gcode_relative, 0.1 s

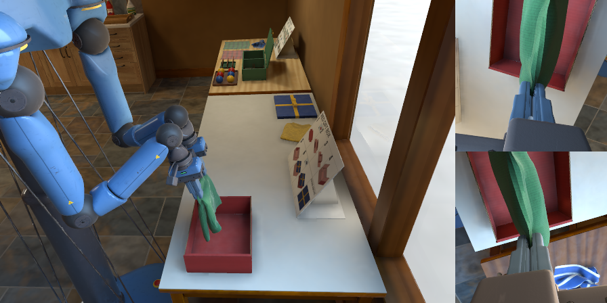R 407 -68 291, 25 0 -97, 97 -2 25, 5. L 408 47 290, 25 0 -97, -97 2 -25, 5. Base. Camera 565 -837 974, -6 82 -56, 100 3 -6

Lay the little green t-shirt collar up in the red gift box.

T1 G91 G1 X-1.5 Y0.1 Z-5.0 A-0.1 B0.8 C0.0 S0.0
T2 G91 G1 X-1.3 Y0.3 Z-5.1 A-0.1 B0.8 C0.0 S0.0
